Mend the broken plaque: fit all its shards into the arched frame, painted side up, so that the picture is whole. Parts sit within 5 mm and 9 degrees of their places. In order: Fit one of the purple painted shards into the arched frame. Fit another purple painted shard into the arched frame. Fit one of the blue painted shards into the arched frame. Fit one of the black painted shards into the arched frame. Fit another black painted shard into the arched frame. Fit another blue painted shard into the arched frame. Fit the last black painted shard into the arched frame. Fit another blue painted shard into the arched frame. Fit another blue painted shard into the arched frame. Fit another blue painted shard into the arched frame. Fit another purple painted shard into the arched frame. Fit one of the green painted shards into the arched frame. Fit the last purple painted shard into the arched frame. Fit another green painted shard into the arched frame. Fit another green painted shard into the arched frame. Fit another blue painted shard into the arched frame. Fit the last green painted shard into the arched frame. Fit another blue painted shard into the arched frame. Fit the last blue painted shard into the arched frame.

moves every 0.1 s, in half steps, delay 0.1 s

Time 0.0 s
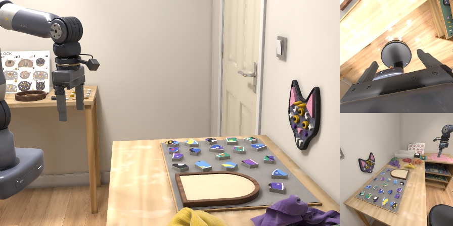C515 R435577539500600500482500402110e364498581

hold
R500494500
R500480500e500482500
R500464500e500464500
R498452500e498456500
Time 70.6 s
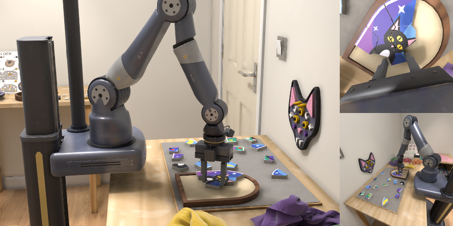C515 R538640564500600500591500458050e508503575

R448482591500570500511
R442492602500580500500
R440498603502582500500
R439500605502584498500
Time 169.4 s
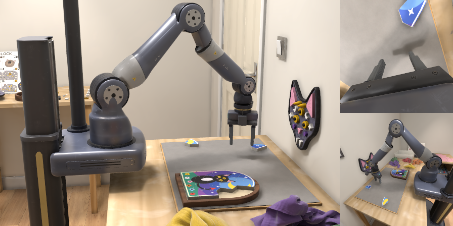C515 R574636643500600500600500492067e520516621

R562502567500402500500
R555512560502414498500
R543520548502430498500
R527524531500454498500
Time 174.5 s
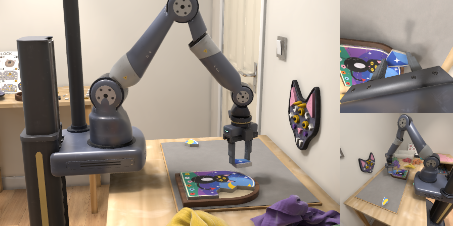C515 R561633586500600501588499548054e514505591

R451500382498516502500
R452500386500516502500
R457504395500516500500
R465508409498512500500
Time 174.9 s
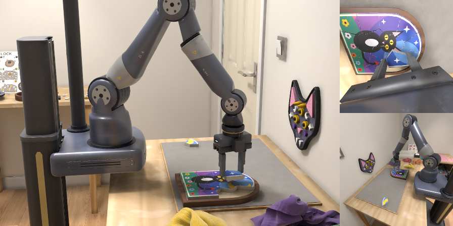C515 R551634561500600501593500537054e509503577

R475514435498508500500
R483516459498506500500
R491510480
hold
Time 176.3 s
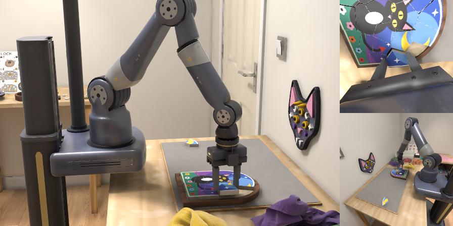C515 R546639548500600500595500531054e509506567

R493506507
R495504503
R498504500
hold
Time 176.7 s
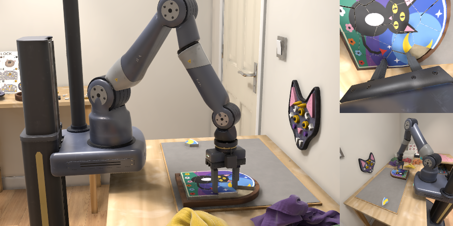C515 R545641549500600500595500531054e510507566

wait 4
R500500502
R499500504
hold
hold
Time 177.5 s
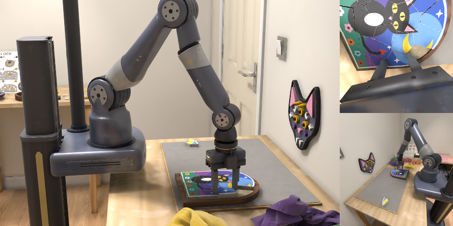C515 R545641549500600500595500531054e510507566

hold
R498500500500500500510
R498500500500500500505
hold
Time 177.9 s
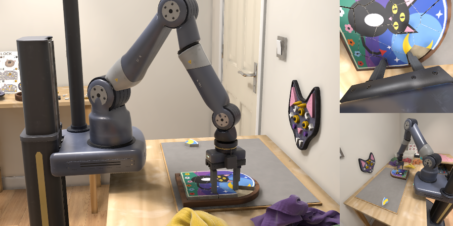C515 R545641549500600500595500531064e510507566

hold
R499492508500498500500
R496476524500494500500
R491470553500484500500
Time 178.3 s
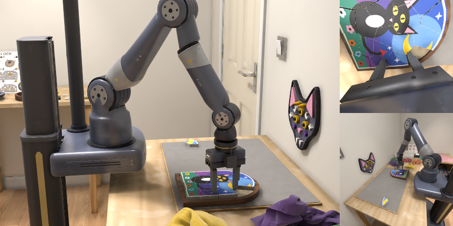C515 R545640550500600500595500532059e510507567

R485476591500474500500
R482486617500466500522
R481494625500464500500
R481498625502462500500
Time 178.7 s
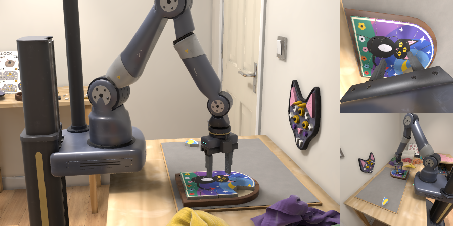C515 R542636571500600499586500551065e507501578

R480500627502462500500
R480500627502464500500
R480500628502464500500
R480500627502462500500
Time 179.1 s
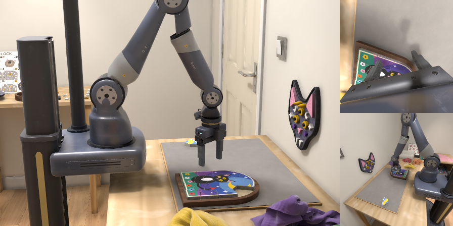C515 R538636598500600500569500572081e506499595

R480500628500462500500
R480498628502462500500
R480498628502462500500
R482500629502462500500
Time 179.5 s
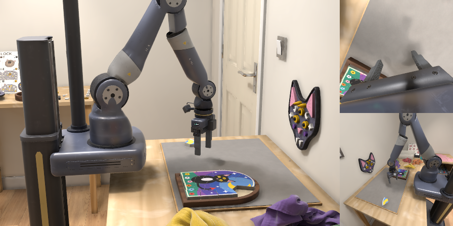C515 R533636626500600499546501589081e504499612

R482500627502462500500
R482500627502462500500
R482500627502464500500
R483506623502464500500
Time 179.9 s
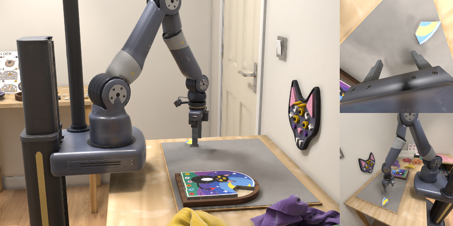C515 R529636653500600499519501598081e499501628

R485512613502466500500
R487520587502474500500
R493526556502484500500
R497522530502492500500
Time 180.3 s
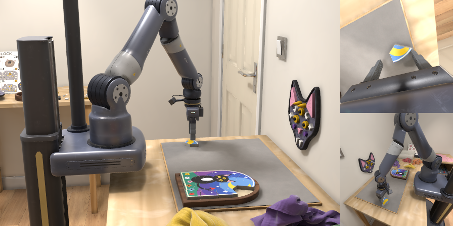C515 R526639675500600499497501600081e497507641

R498510512
hold
hold
hold
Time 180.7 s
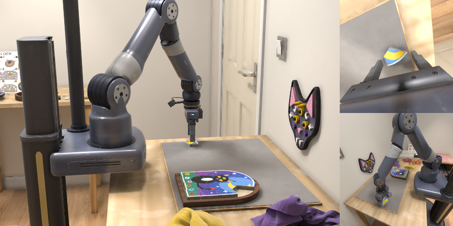C515 R526641678500600500495500600081e497510644

hold
hold
R501498496
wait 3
R500506498
R500512498
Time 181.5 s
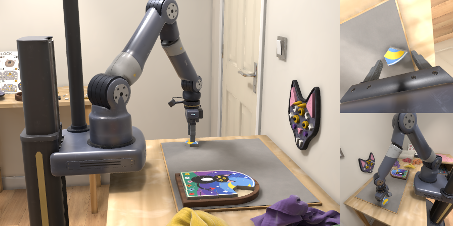C515 R526641677500600500495500600081e497510644

R498516498
R498516498
R500510500
R500506500
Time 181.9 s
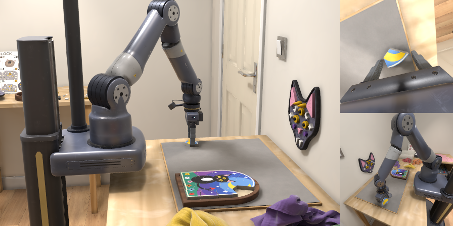C515 R526645677500600500495500600081e499512646

R498502498
hold
hold
R500498498500500500483
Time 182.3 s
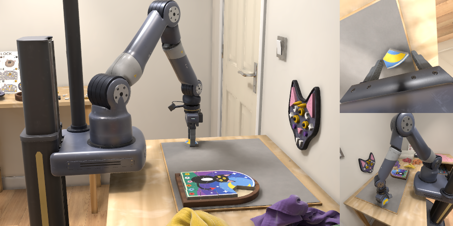C515 R526646677500600500495500600081e499512646

hold
hold
hold
hold
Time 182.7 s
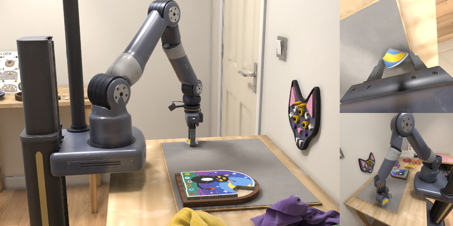C515 R526645677500600500496500600068e499512646

hold
R498500500500500500495
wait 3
R499474494
R503448484500504500500
R513440447500514500500
R524450407500526500500
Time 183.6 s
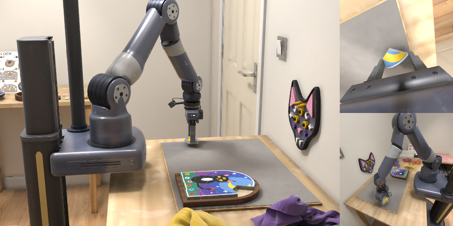C515 R526640676500600500497500600068e497509643

R532470382500534500500
R534488372500538500500
R534498370498540500500
R536498370498540500500
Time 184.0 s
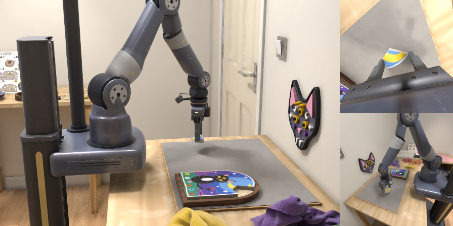C515 R532633653499600501519499598068e499501628

R535498368498540500500
R535500368498538498500
R534500370498538498500
R537500368500538500500
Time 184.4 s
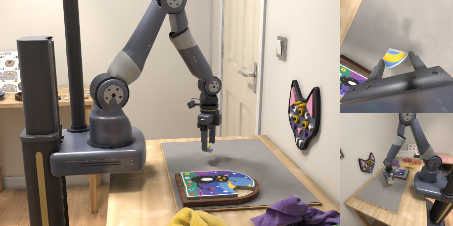C515 R540633626500600501547500588068e504499612

R536500370500538500500
R536500370498538500500
R537500368498540500500
R536500370498540500500
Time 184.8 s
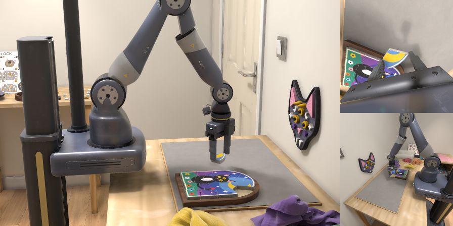C515 R548633598500600501570499571068e508500596

R537500368498540500500
R536500372498538500500
R533504380498534500500
R531510392498532500500
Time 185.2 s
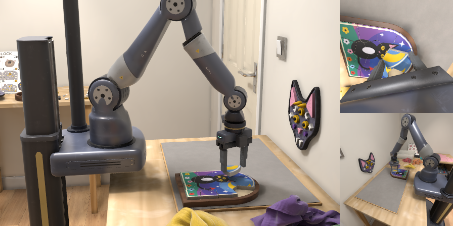C515 R556633570500600501588500548068e511504581

R522516421498524500500
R515518450498514500500
R506510477500506500500
R501502494500502500500
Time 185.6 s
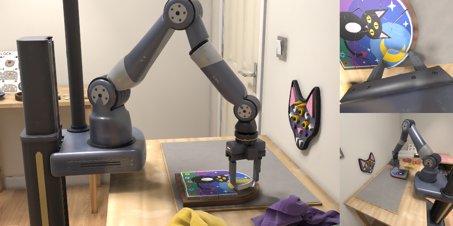C515 R561636552500600500595500532068e514509571

hold
hold
hold
hold
R499500504
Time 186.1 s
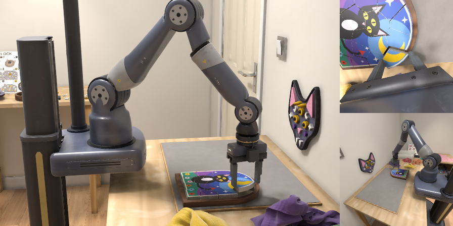C515 R561637552500600500595500531068e515510570

hold
hold
R498498500
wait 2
R500502500
R500506498
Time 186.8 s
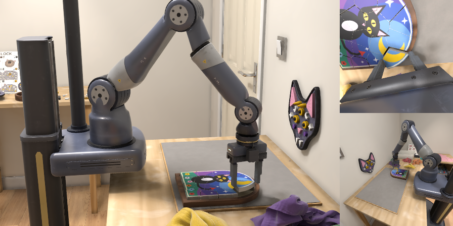C515 R561637552500600500595500531068e515510570

R500510498
R498512500
R495510503
R493508507
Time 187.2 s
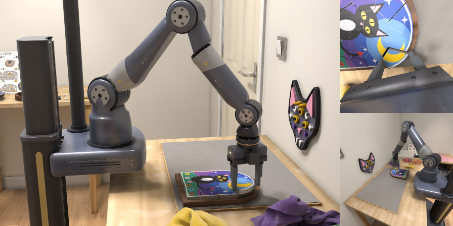C515 R562639552500600500595500531068e516511570

R493506505
R496506501
hold
hold
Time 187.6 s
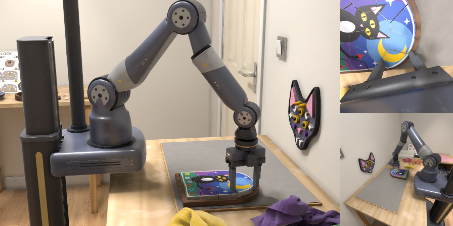C515 R561641553500600500595500531068e516512570

R498500500500502500510
R498500500500502500505
R498500500500500500500
hold
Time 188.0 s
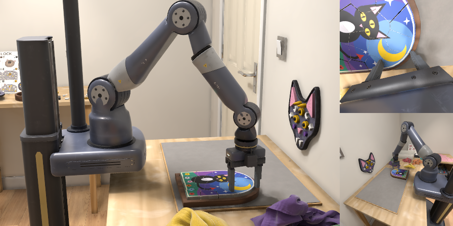C515 R561641553500600500595500530073e516512570

R500496502
R498476502
R498452500
R494424499
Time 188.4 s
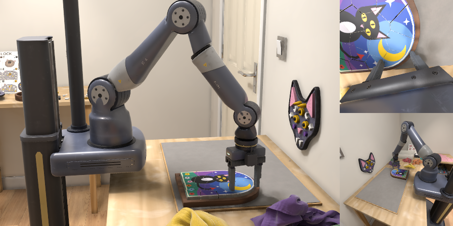C515 R561639553500600500595500530073e515511570

R488402500500500500537
R476392500
R462398500
R443428498
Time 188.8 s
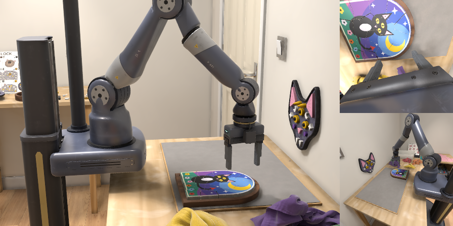C515 R558620553500600500595500530088e504500574

R431464498
R440488498
R458496499
R478500500
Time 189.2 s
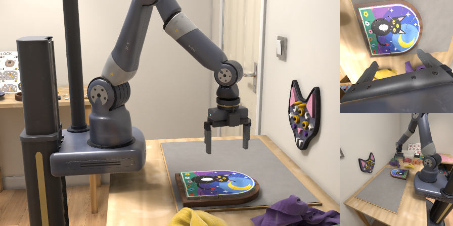C515 R545610552500600500595500530110e491491577

hold
hold
hold
hold
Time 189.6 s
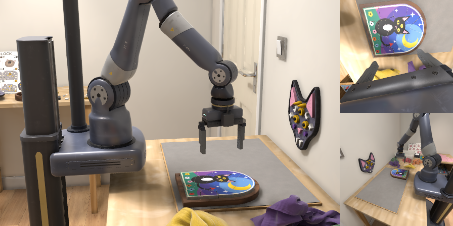C515 R543610552500600500595500530110e489491578

hold
hold
hold
hold
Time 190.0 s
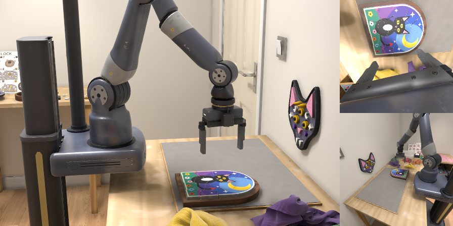C515 R543610552500600500595500530110e489491578

hold
hold
hold
hold
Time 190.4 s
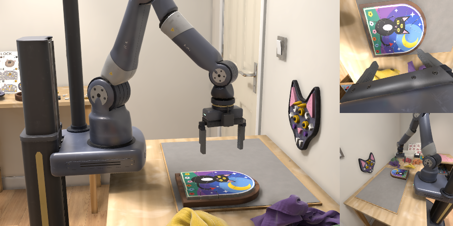C515 R543610552500600500595500530110e489491578

done
